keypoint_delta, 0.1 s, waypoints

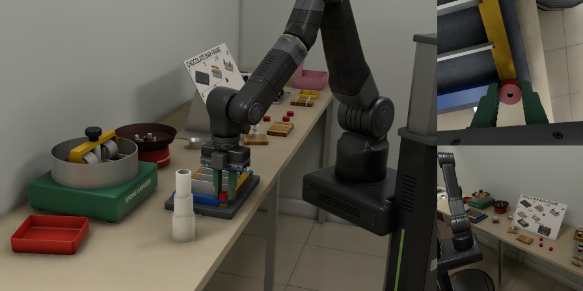R 23 583 1350, 0 100 0, 89 0 -46, 26. Base. Camera 639, 0 32 95, 100 -1 0

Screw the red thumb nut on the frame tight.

R501500500489499505510499494 B500500500
